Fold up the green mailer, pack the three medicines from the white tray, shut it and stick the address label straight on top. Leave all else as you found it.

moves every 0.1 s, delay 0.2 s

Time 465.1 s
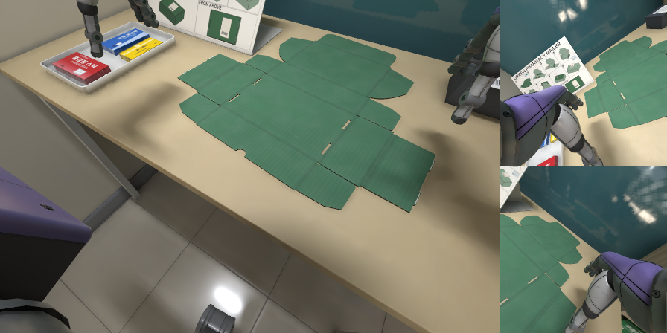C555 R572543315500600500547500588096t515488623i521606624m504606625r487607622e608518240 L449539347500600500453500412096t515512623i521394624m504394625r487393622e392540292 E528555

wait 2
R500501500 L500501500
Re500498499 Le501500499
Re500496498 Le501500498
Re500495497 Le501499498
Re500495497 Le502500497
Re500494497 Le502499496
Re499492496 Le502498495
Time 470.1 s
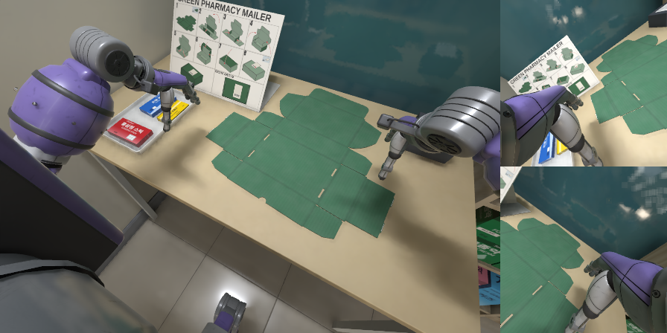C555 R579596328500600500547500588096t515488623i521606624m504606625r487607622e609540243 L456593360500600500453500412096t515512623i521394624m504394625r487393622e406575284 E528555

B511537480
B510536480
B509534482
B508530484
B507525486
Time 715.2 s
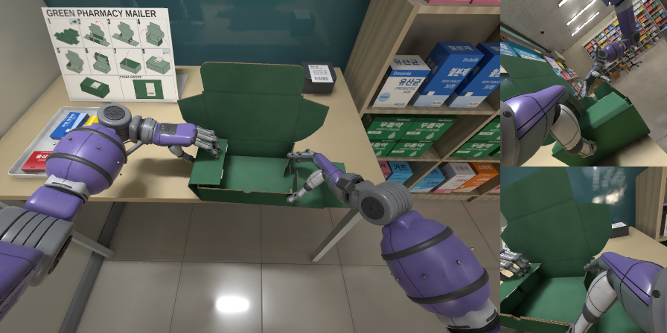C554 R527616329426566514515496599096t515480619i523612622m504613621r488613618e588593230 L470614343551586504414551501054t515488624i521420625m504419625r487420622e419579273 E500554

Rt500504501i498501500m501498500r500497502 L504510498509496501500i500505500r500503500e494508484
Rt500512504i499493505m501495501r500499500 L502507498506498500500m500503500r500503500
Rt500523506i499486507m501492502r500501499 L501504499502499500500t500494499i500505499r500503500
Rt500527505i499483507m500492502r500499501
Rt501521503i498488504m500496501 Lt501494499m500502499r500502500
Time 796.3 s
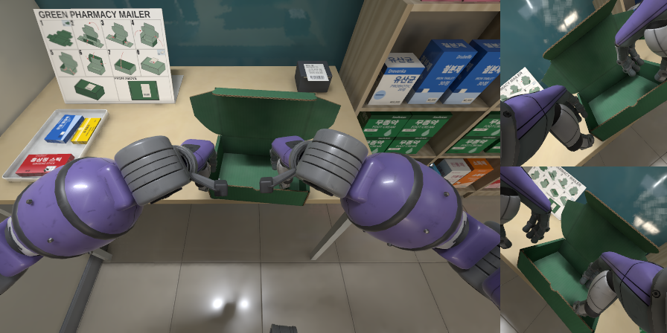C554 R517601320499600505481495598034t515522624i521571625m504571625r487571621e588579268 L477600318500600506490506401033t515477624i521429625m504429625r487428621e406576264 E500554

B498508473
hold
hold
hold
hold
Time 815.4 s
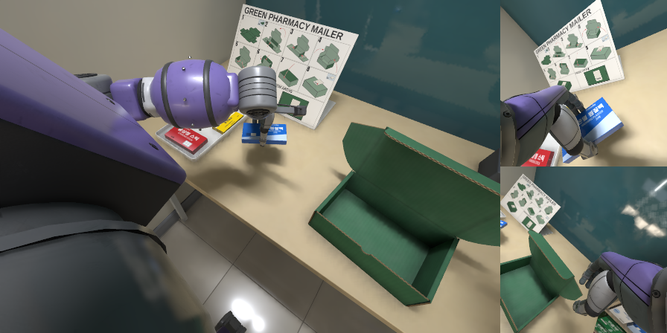C553 R601549270501600503540497592034t515523625i521571626m504571626r488572622e606550191 L512603358500600501486501401060t515493624i521418625m504417625r488418622e431556327 E546553

L543498449499525500500e529519500
L544498448499525499500e534520499
L546499450499520499500e543522497
L547500453500513500500e552523493
L549499455500509500500e558521489
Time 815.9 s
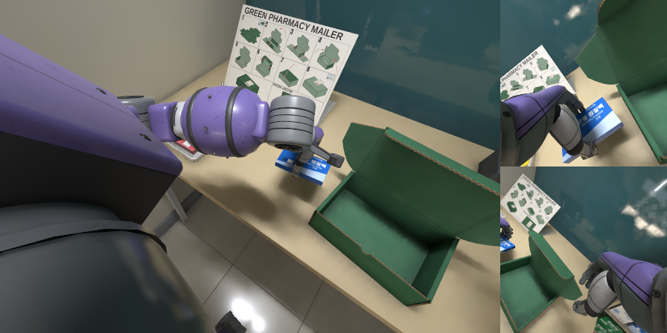C553 R601549270502600503540497592034t515523625i521571626m504571626r488572622e606550191 L532602333500600500448500415060t515493624i521418625m504417625r488418622e446566327 E546553

L550499456499508499500i500505500r499502499e559517486
L551500454499508499500e560514483
L550501455500507500500e558509480
L548507458500505500500e553507476
L546516461500503499500e545507473
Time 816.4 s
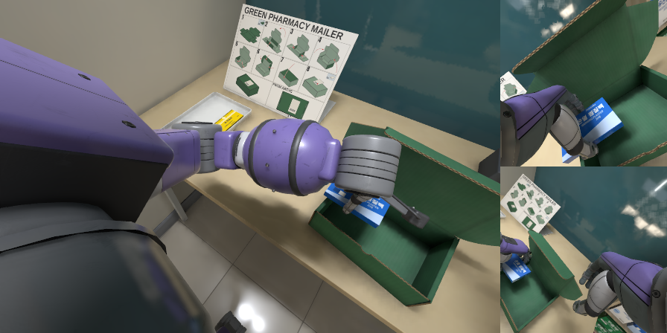C553 R601549270501600503540497592034t515523625i521571626m504571626r488572622e606550191 L561602307500600500431500427060t515492624i521417625m504417625r487418621e475576321 E546553

L530529475500502499500e522509479
L513539490
L500546501
L498545502
L499532501
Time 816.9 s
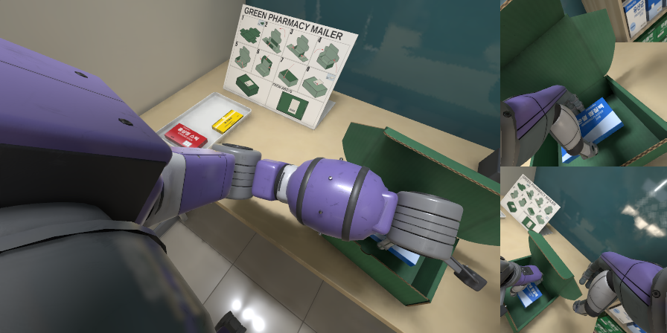C553 R601549270501600503539497592034t515523625i521571626m504571626r488572622e606550191 L576615294500600500428500430060t515492624i521417625m504417625r487418621e492580311 E546553

L500519500
L500509501
L499508501
hold
hold
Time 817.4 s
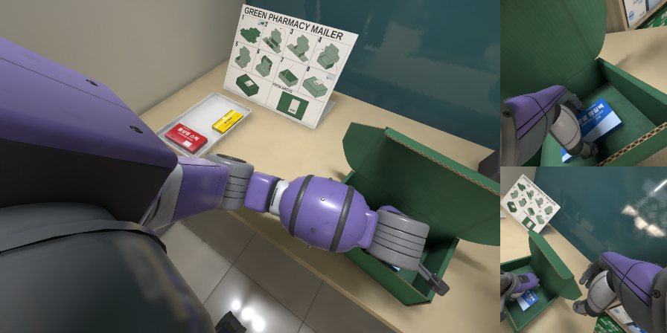C553 R601549270501600503539497592034t515523625i521571626m504571626r488572622e606550191 L576627294500600500428500430060t515492624i521417625m504417625r487418621e489585307 E546553

L500500500
hold
Lt500491500i500505500
Lt500497500i500502500m500501500r500501500
Lt500501500i500499500m500499500r500499500
Lt500501500
Lt500501500i500498500m500498500r500498500
Lt500502500i500497500m500497500r500497500
Lt500505500i500494500m500494500r500493500
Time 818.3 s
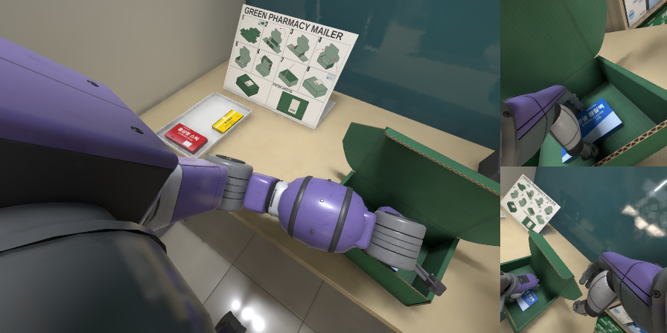C553 R601549270501600503540497592034t515523625i521571626m504571626r488572622e606550191 L576629294500600500428500430063t515494624i521416625m504416625r487417621e488585307 E546553

Lt500506500i500492500m500492500r500490500
Lt500503500r501493500
hold
hold
hold
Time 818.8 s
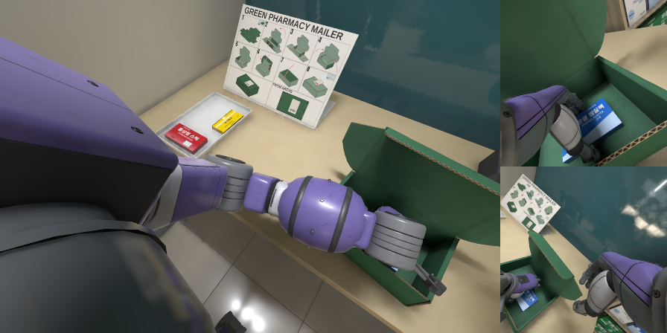C553 R601549270501600503540497592034t515523625i521571626m504571626r488572622e606550191 L576629294500600500428500430078t515500624i521407625m504407625r487407621e488585307 E546553

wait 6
L500497500
L500474500e506491508
L498447500e511484513
L487437506e503483518
L472448513e489487521
L458465528e467489527
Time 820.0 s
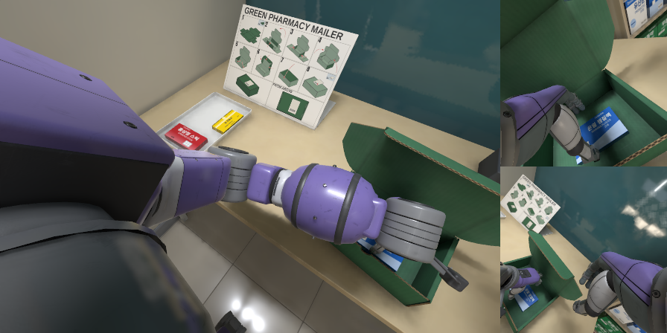C553 R601549270501600503539497592034t515523625i521571626m504571626r488572622e606550191 L576618294501600500428501430078t515500624i521407625m504407625r488407621e490582310 E546553

L451483540e449488528
L448494548e437485527
L447498551e431479523
L447500552e428473518
L448499551t500501500i500499500m500498500r500498500e430467512
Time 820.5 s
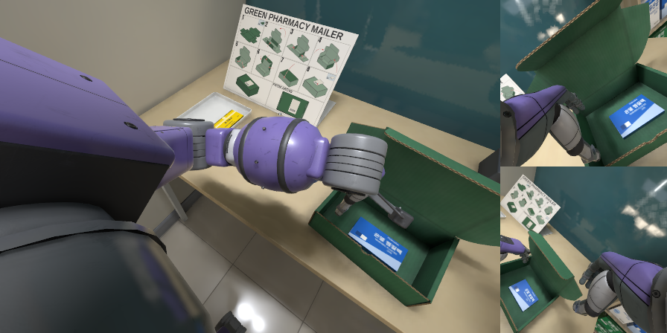C553 R601549270501600503539497592034t515523625i521571626m504571626r488572622e606550191 L556602309501600500428501430078t515500624i521407625m504407625r488407621e471575323 E546553

L445500546500498501500e431462507
L442501540500496501500i500499500e433455501
L440501538500495500500
L441501536500495500500
L440501536500495500500
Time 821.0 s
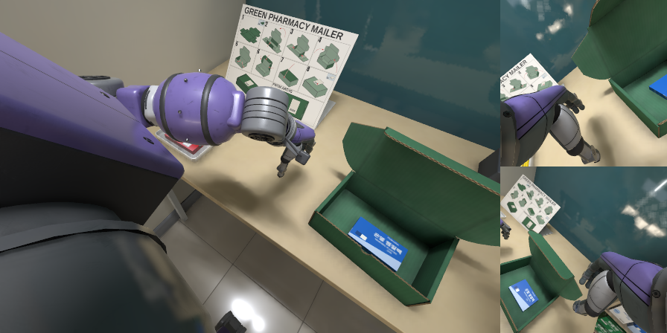C553 R601549270501600503539497592034t515523625i521571626m504571626r488572622e606550191 L527602334500600500430500429080t515501624i521406625m504405625r488405621e434557328 E546553

L439501536500495500500
L440501535500496500500
L439501536500496500500
L441501536500495500500e490453484
L440502536500495500500
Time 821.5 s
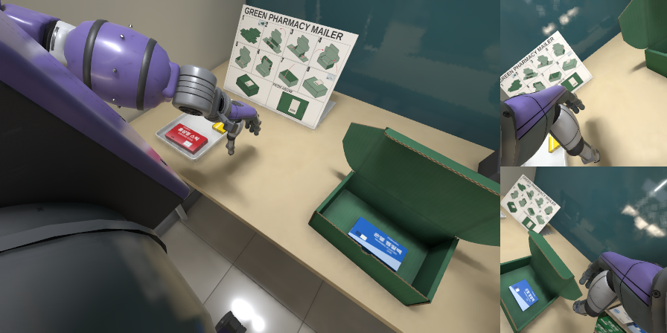C553 R601549270501600503539497592034t515523625i521571626m504571626r488572622e606550191 L496603352500600500436500423080t515501624i521406625m504405625r488405621e412522322 E546553

L440505536500496500500
L441509535500497501500
L445520533
L449530530
L468525518
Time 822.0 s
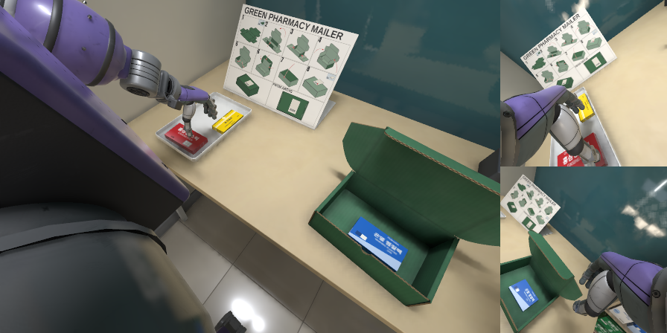C553 R601549270501600503539497592034t515523625i521571626m504571626r488572622e606550191 L462606372500600500442500419080t515501624i521406625m504405625r488405621e410505316 E546553

L488510507501499500500
hold
hold
L501508502501500499500
L501516506502500498500
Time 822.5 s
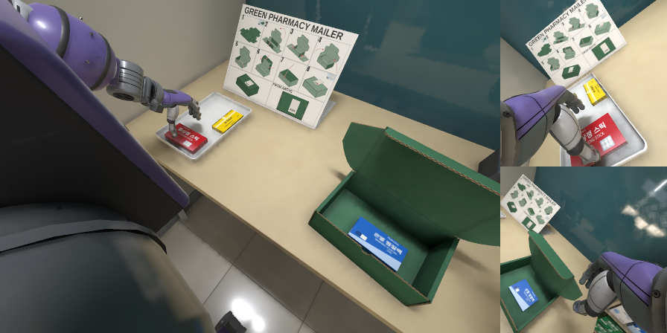C553 R601549270501600503540497592034t515523625i521571626m504571626r488572622e606550191 L451614379500600500443500418080t515501624i521406625m504405625r488405621e411509319 E546553

L501521507503499497500
L502520507504499498500
L503516504
L502512503
L501507501500500500500
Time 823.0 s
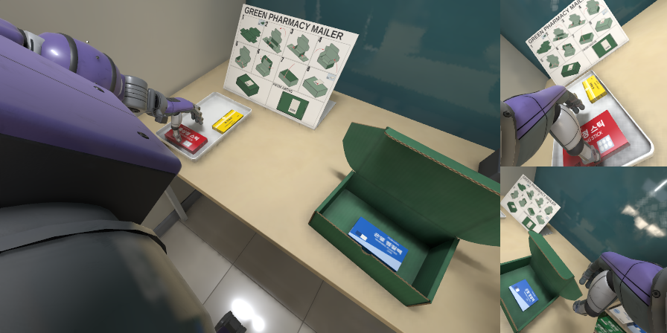C553 R601549270501600503539497592034t515523625i521571626m504571626r488572622e606550191 L451622381503600505444506418080t515501624i521406625m504405625r488405621e408520317 E546553

L502503502
L502502503
L502502505
L502502505
L502501505t502497501
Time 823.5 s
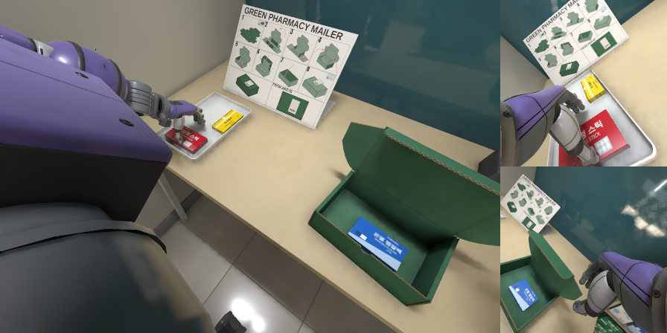C553 R601549270501600503540497592034t515523625i521571626m504571626r488572622e606550191 L452624382503600505443506418082t514503624i521406625m504405625r488405621e408524318 E546553

L501498505t502496501
L501495504t502495501
L499495500500500500500t503495501
L497497496498500501500t501497501
L495500492497500502500t500501500
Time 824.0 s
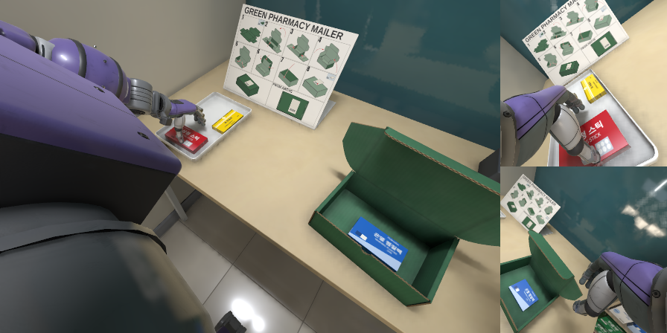C553 R601549269501600503540497592034t515523625i521571626m504571626r488572622e606550191 L452623382503600504443505418080t515501624i521406625m504405625r488405621e409523319 E546553

L496502491497500502500
L497506494
L499511498
L500512500t499500500
L500510500t499498500i500503500m500503501r500504500
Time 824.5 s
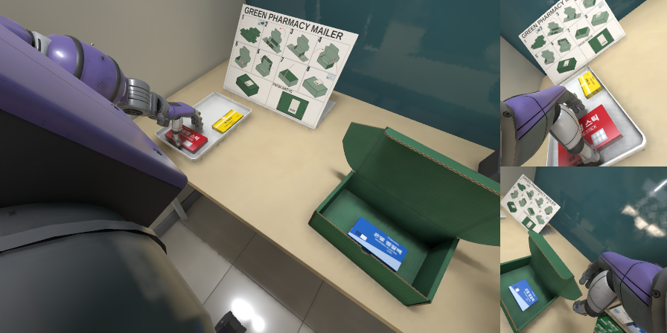C553 R601549270501600503539497592034t515523625i521571626m504571626r488572622e606550191 L450625379500600500443501418080t516501625i521406625m504405625r488405621e409520319 E546553

L500506500t499493500i500508500m500509501r500509500
Lt500489500i500511500m500511500r500506500
Li500505500m500505500r500506500
Lt500501500i500501500m500500499r500506500
Lt500497500i500503500m500501499
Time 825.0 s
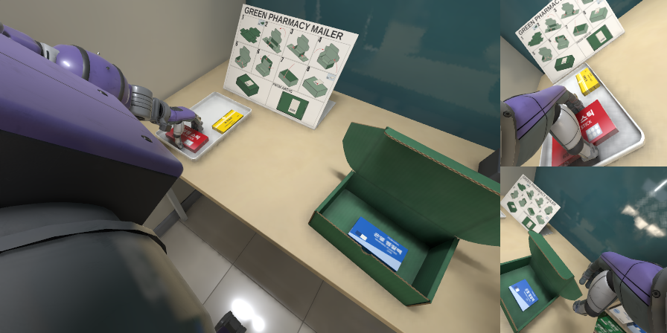C553 R601549270501600503540497592034t515523625i521571626m504571626r488572622e606550191 L451628379500600500443501418067t515495625i521413625m504413626r488412621e409524319 E546553

Lt500491500i500505500m500503499r500501500
Lt500487500i500506500m500503500
Lr500501500
Lt500488500i500507500m500504500
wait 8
L500499500
L500494500
L500485500
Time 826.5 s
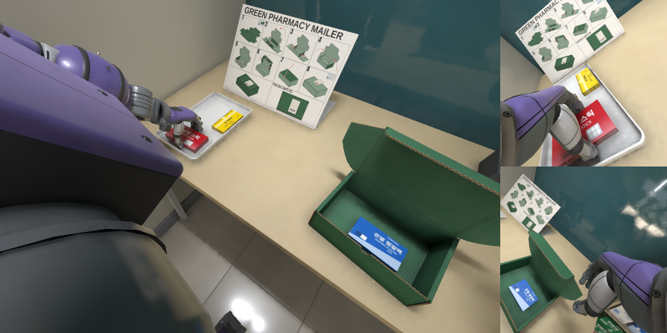C553 R601549270501600503540497592034t515523625i521571626m504571626r488572622e606550191 L450628379500600500443501418065t515495625i521414625m504414625r487415621e409524319 E546553

L500471500
L500461500
L501470500
L501489499499500500500
hold
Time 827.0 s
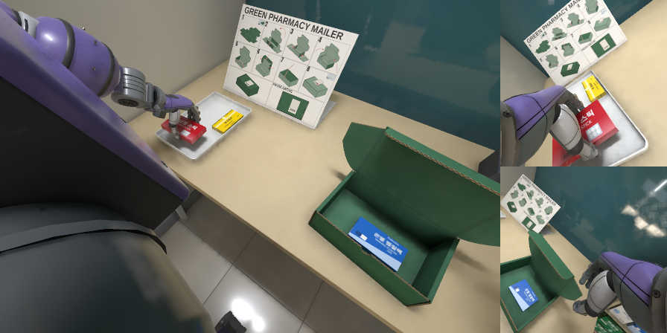C553 R601549270501600503540497592034t515523625i521571626m504571626r488572622e606550191 L450616379500600501443501418065t515495625i521414625m504414625r487415621e410514318 E546553

hold
hold
L520483488500501500500t499488500
L540469476500503500500
L554469468501504500500
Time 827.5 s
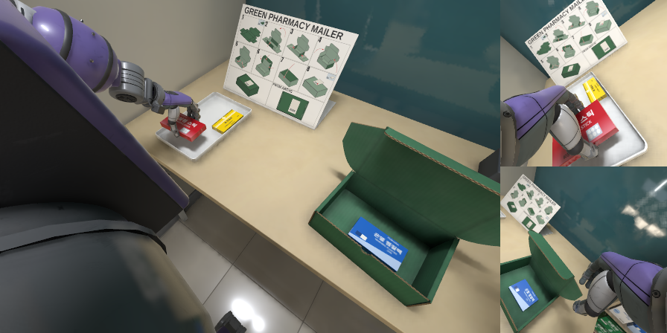C553 R601549270501600503540497592034t515523625i521571626m504571626r488572622e606550191 L451615378500600500443500418065t515495625i521414625m504414625r487415621e411510319 E546553

L556483466500504500500
L560492464499504500500
L560496464499503500500
L560498464500503500500
L560498465500504500500
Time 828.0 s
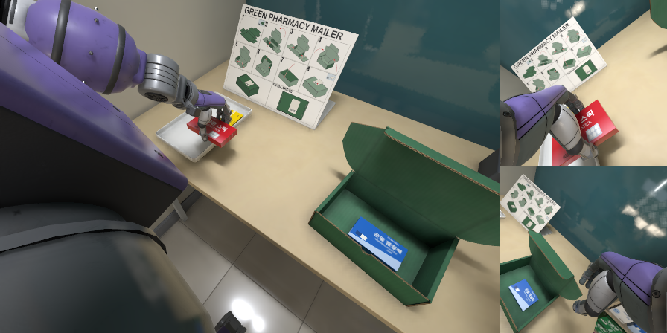C553 R601549270501600503540497592034t515523625i521571626m504571626r488572622e606550191 L480604362500600500438500421065t514495625i521415625m504414625r487415621e409510317 E546553

L562498464500504499500
L560498464500504499500
L559497465500504500500
L560497464500504500500
L562498463500503500500e562558510
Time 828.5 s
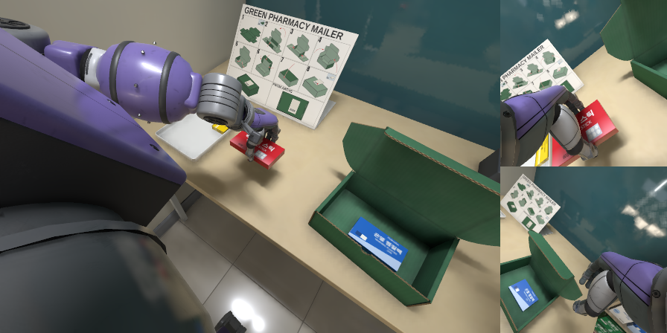C553 R601549270502600503540497592034t515523625i521571626m504571626r488572622e606550191 L511603343501600500433500425065t514495625i521415625m504414625r487415621e418536325 E546553

L561499463500503500500
L559499459
L555500454500502500500
L552499452e571528488
L552499452500501500500e570520484
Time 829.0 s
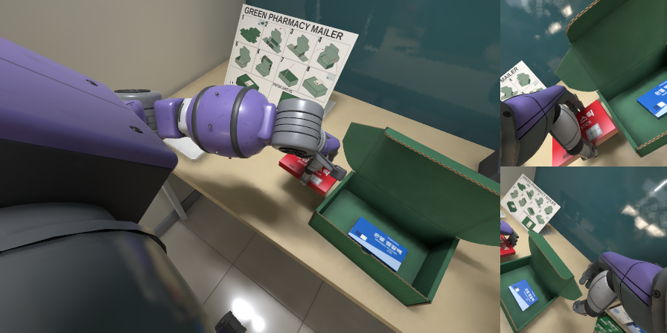C553 R601549270502600503540497592034t515523625i521571626m504571626r488572622e606550191 L539602326500600500430500429065t514495625i521415625m504414625r487415621e448564329 E546553

L552500453e569515479
L552502454500501500500e564511474
L551508454e559509470
L547515459500501499500e548507469
L530526474e525509477
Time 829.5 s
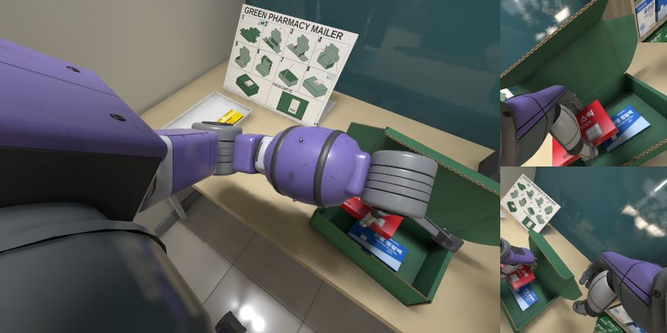C553 R601549270502600503540497592034t515523625i521571626m504571626r488572622e606550191 L569603300500600500429500430065t514495625i521415625m504414625r487415621e484575320 E546553

L512533490e503510487
L500537500
L499534502
L499525501
L500514500t501488500i499507500r501502500
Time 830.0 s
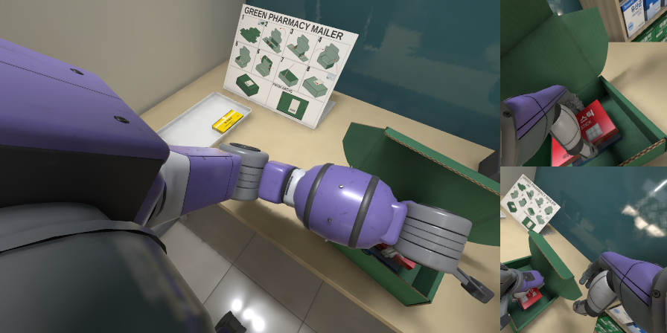C553 R601549270501600503539497592034t515523625i521571626m504571626r488572622e606550191 L579617291500600500428500430065t514495625i521415625m504414625r487415621e496580310 E546553

L499509500
L500507500
L500504500
L500501500
hold
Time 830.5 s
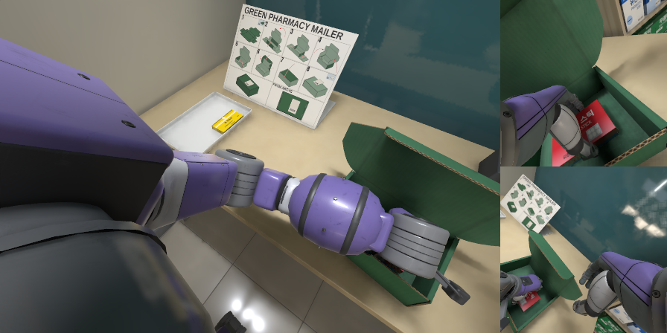C553 R601549270501600503540497592034t515523625i521571626m504571626r488572622e606550191 L579624291500600500428500430065t515495625i520415625m504415625r488415621e493582308 E546553

hold
L500500500t500494500i500503500m500502500r500501500
Lt499500500i500501500m500501500r500501500
Lt500501500i500499500m500499500r500499500
Lt500501500i500498500m500498500r500498500
Lt500501500i500497500m500497500r500497500
Lt500502500i500497500m500497500r500497500
Lt500507500i500492500m500492500r500491500
Lt500506500
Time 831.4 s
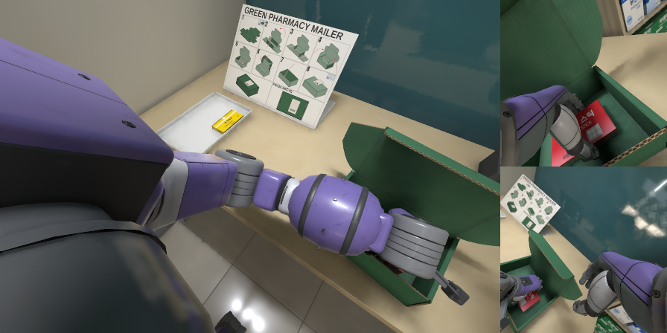C553 R601549270501600503540497592034t515523625i521571626m504571626r488572622e606550191 L579624291500600500428500430070t515497624i521412625m504413625r488413621e493582308 E546553

Lt500502500m500495500
hold
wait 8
L500485500
L500456500e511486509
L488442505e505482517
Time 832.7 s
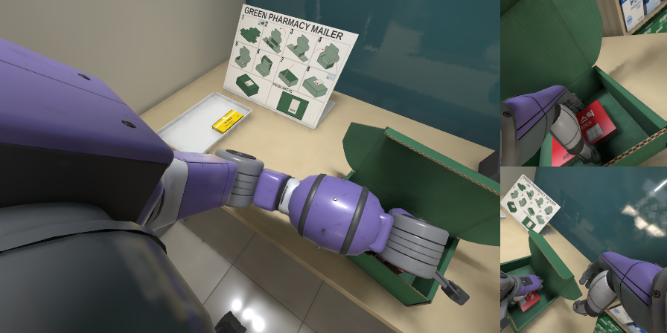C553 R601549270501600503540497592034t515523625i521571626m504571626r488572622e606550191 L579624291500600500428500430083t515502625i521404625m504404625r488404621e493582308 E546553

L468451515e484486524
L452471530500500501500e461491529
L448487543e445491531
L447496551e434487530
L448500552e430482524
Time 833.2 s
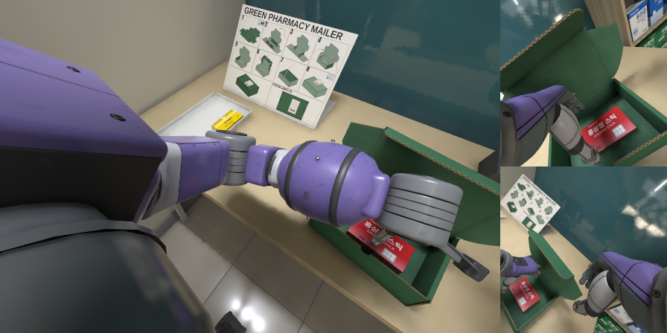C553 R601549270501600503539497592034t515523625i521571626m504571626r488572622e606550191 L568603297501600500428501430083t515502625i521404625m504404625r488404621e488576317 E546553

L448500552e429475519
L447500553e427468514
L452499551500492500500t500495500i500505500m500506500r499506500e441470508
L458500549500478500500t500490500i500510500m500510500e460479502
L464501546500468500500t500497500i500502500m500501500r500505500
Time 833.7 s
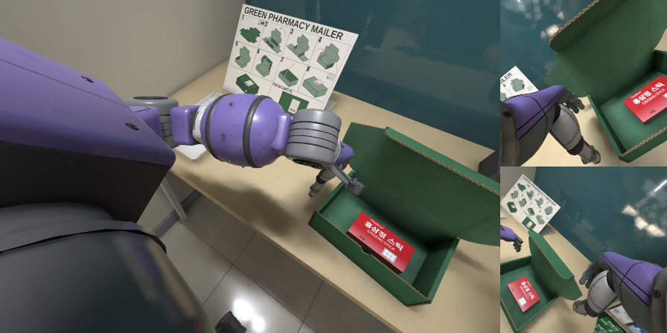C553 R601549270501600503539497592034t515523625i521571626m504571626r488572622e606550191 L544602321500600500428500430083t515502625i521404625m504404625r488404621e452566329 E546553

L465501546500464501500i501500500m500501500
L465502546500464501500t500497500i500503500m500504500r500504500
L466502545501465501500t500497500i500504500m500505500
L465501546501464501500t500496500i500504500
L466501545501465500500t500499500i500501500e499495502
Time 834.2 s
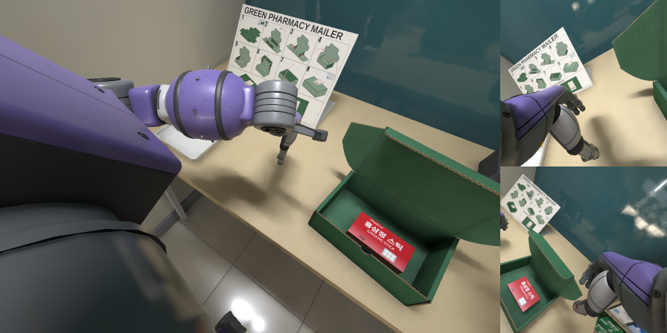C553 R601549270501600503539497592034t515523625i521571626m504571626r488572622e606550191 L521602347500600499472499404070t515496625i521411626m504411625r488411621e438559329 E546553

L466501545500465500500t500495500i500503500m500502500
L466501545500465501500t500501500i500500499m500501500
L465502545500464501500t500496500i500503500m500502500
L466502545501465500500t500501500i500499500m500499500
L465503546501466500500m500499500
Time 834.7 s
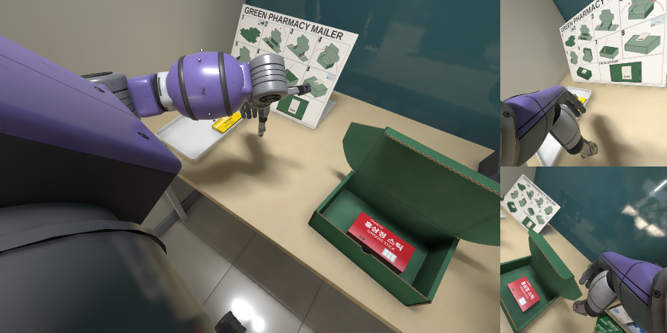C553 R601549270501600503540497592034t515523625i521571626m504571626r488572622e606550191 L503603371500600499535499406061t515491625i521416625m504415625r487414621e438557330 E546553

L466506546501469501500t500501500
L465515546500477501500e517499506
L466528546501489501500e512499504
L472528536
L486515518
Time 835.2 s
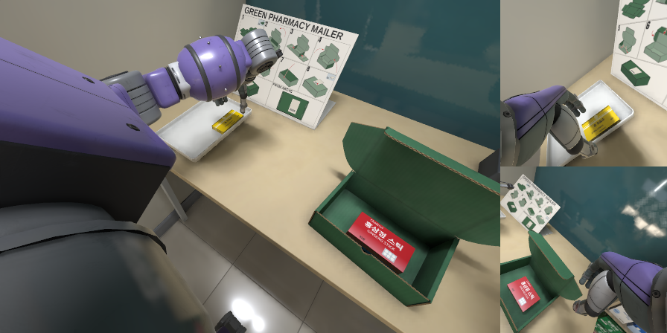C553 R601549269502600503540497592034t515523625i521571626m504571626r488572622e606550191 L485606394500600499579499439062t515491625i521415625m504415625r487414621e446558332 E546553

hold
L501501500
hold
hold
L501517497502500502500t500501500i500501500r500501500
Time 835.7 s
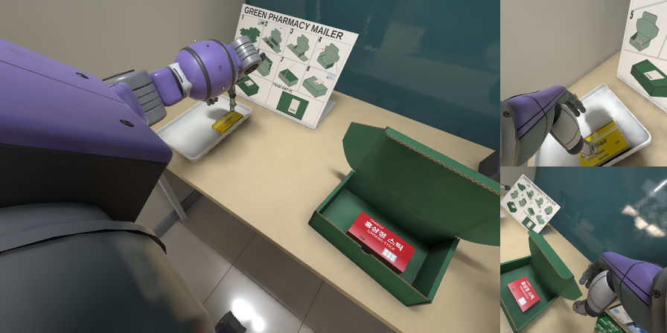C553 R601548269501600503540497592034t515523625i521571626m504571626r488572622e606550191 L477613404500600500581500441062t515491625i521415625m504415625r487414621e448558332 E546553

L501532494503500505500t500499500m500501500
L501532494503500504500
L500518499
L498508502
L496504503
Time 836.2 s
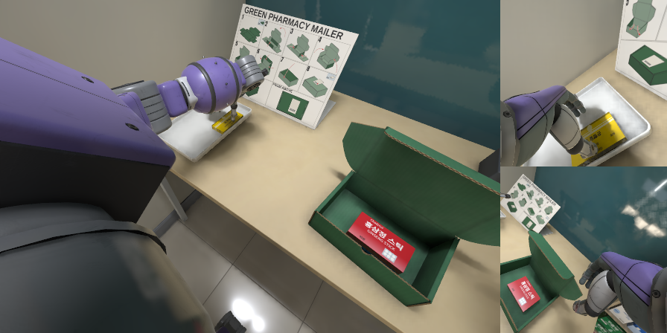C553 R601549269501600503540497592034t515523625i521571626m504571626r488572622e606550191 L477623402495600503581506441061t515491625i521416625m504415625r487414621e450563330 E546553

L492504505t501499500
L490503507
L490503506t501495500
L493502504t501493500
L496499502
